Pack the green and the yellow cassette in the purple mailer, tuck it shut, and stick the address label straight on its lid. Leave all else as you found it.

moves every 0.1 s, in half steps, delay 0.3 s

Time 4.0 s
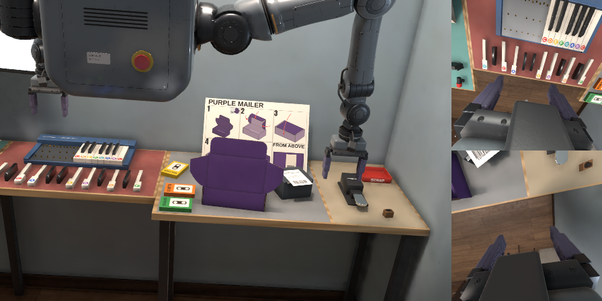C524 R597657567500600500600500500094e583519537 L355646634500600500600500500094e309547585

hold
R500494500 L500494500
R500482500e500482500 L500482500e500482500
R500472500e502472501 L500472500e500470500
R499472502e502472501 L499472502e502470501
R500486500 L500486500e501482503
R500496500 Le501494503
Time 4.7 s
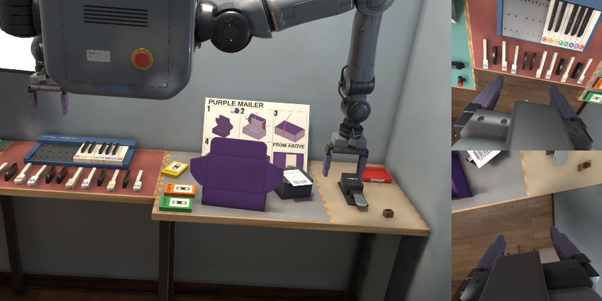C524 R598653567500600500600500500094e583515537 L355642634500600500600500500094e309543585

hold
L500498500
hold
R498500499
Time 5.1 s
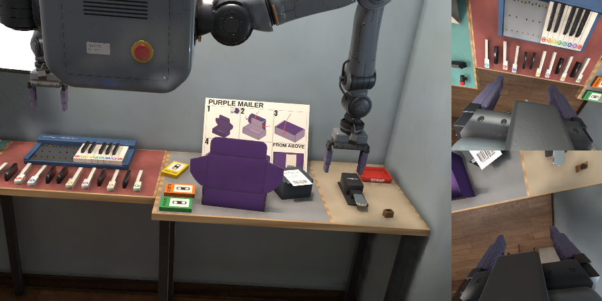C524 R597651567500600500600500500094e583513537 L355640633500600500600500500094e309541585

R481502498497486501500
R457504493495466502496
R436508490493450501500
R426508487490442502494
R421508489489438504500
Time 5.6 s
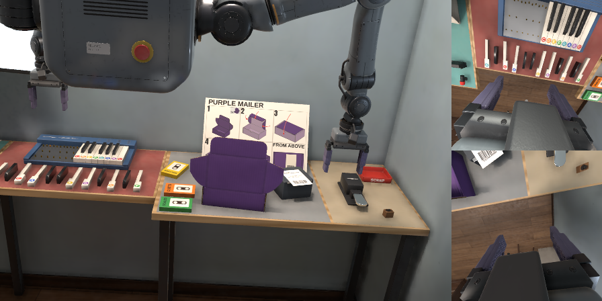C524 R596651567500600499600500504094e583513537 L355640633500600500600500500094e309541585

R421508489489438504500
R421508489491438505500
R421508494490438506496
R421508494490438506500
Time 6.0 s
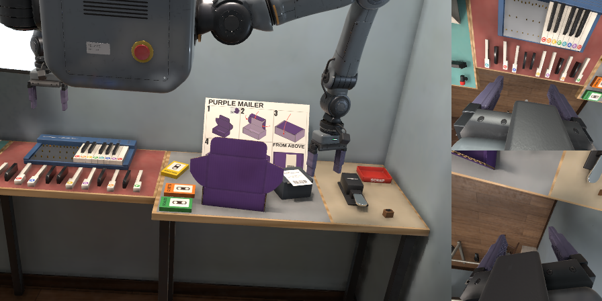C524 R580653565500600493589504545088e583514540 L355640633500600500600500500094e309541585

R420508496492438507500
R420508496491440509500
R421508498491440509495
R423508499491438509500
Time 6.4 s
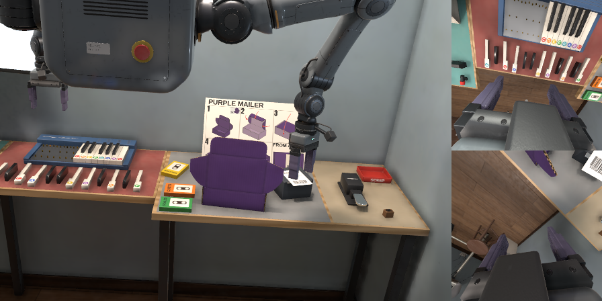C524 R560654563501599485553512584084e585524542 L355640634500600500600500500094e309541585

R422508501491438509500
R428508503491444509500
R437508503494452508500
R445508503494458508495e479584521
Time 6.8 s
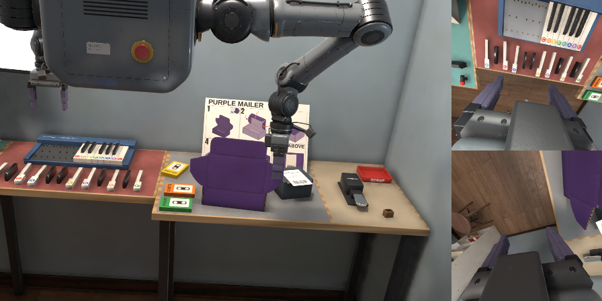C524 R545656562502598480513519597079e587539542 L355640633500600500600500500094e309541585

R453506502494462508500e482546542
R460504505497468507500e484522552
R463504503497472505500e487510556
R463504503496472505497e485512559
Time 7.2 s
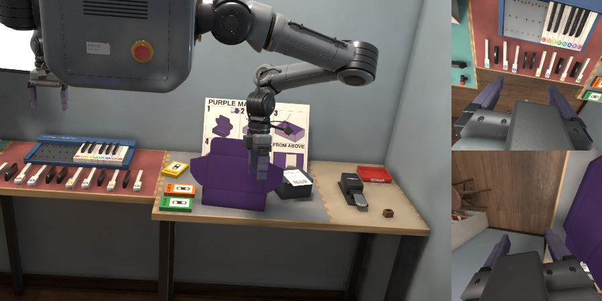C524 R529658563504597476470524592074e583565545 L355640633500600500600500500094e309541585

R450504507494464508500e476516575
R436506510494452513500e465518589
R430508513493444514500e453522595
R426508516493442514500e441524596
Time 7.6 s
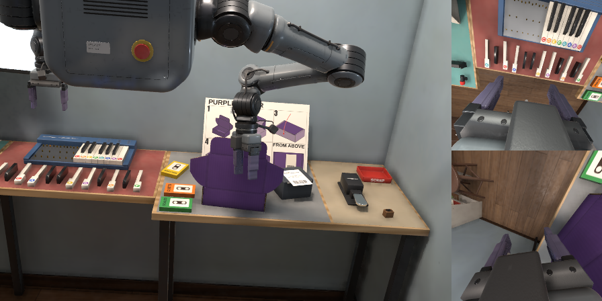C524 R522659564505597475452525584071e580567555 L355640633500600500600500500094e309541585

R423508519495440515494e433516599
R422508521494440517500e426502600
R422508525494440517497e420490599
R420508529496440518500e413478596
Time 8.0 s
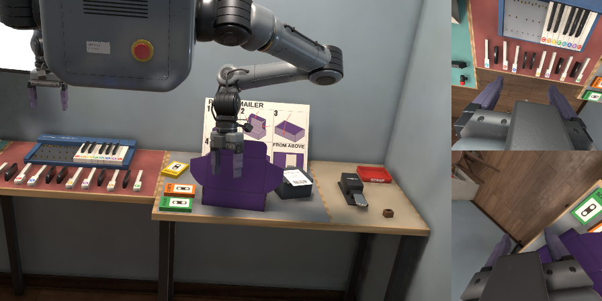C524 R507660567506596472420521556071e570572575 L355640633500600500600500500094e309541585

R420510533498440519497e410468588
R421510536498440519500e413474572
R423508541498442519496e421488551
R421508545500442520500e427496537
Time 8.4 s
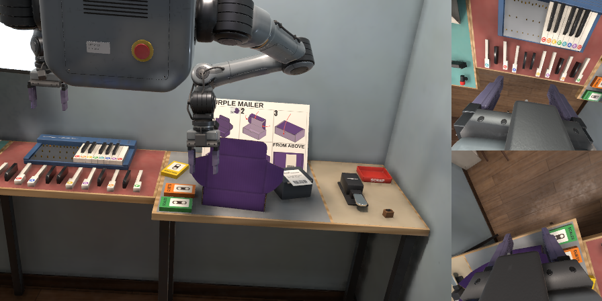C524 R489662572507596472401511513062e552570597 L355640633500600500600500500094e309541585

R421510551501440521496
R423510556504440520500
R424510564507440519496
R424510572509440518500
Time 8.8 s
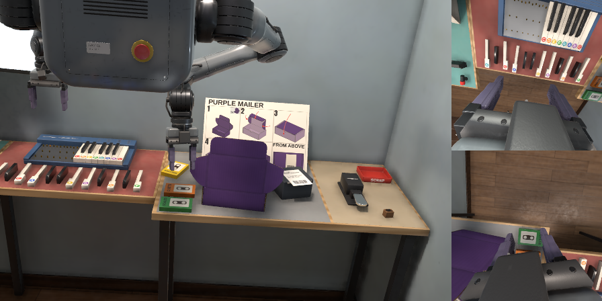C524 R472664581506596474406497467055e533567610 L355640633500600500600500500094e309541585

R426510582512442517495
R430510588516444514500
R436510594517446510496
R440510594518452509500
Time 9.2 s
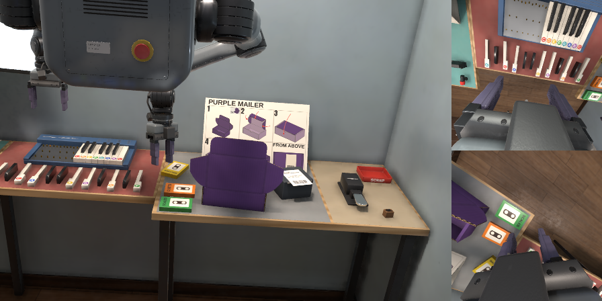C524 R453667598503598481436487424042e514565616 L355640633500600500600500500094e309541585

R455508582517462506500
R469504565514472502500
R480502542511482501500
R492502516
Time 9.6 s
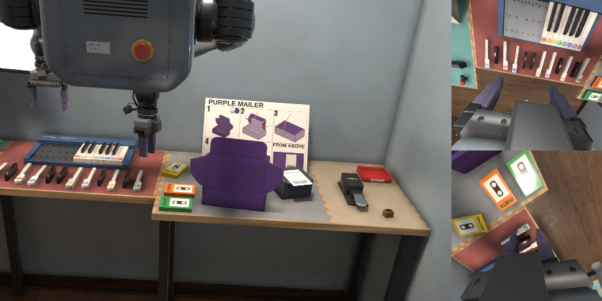C524 R440669616500600492467493406038e503562618 L355640634500600500600500500094e309541585

R501502503502500501497
R503500499500500500497
R500500500500500500500
hold
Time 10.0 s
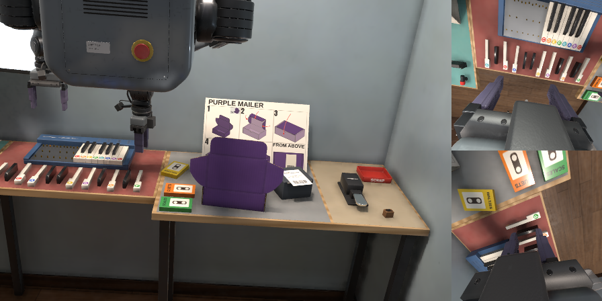C524 R435670625500600500481500402038e497560618 L355640633500600500600500500094e309541585

hold
R501500498
hold
hold
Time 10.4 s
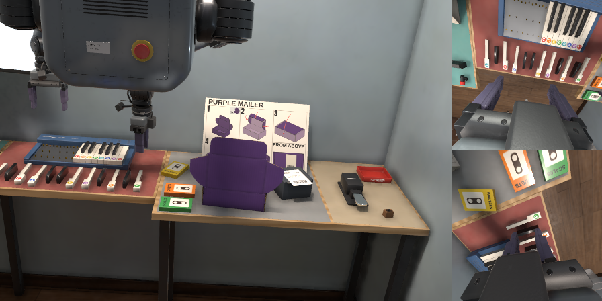C524 R435670625500600500481500402035e497560618 L355640633500600500600500500094e309541585

hold
B500497500
B500490501
B501479503
B501468505
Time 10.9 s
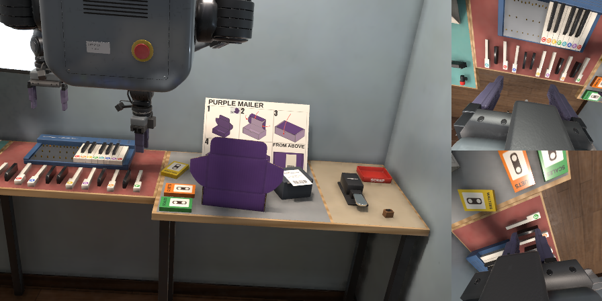C524 R436670625500600500481500402035e497561618 L355640633500600500600500500094e310541585

B501458506
B501450507
B501444509
B502439509
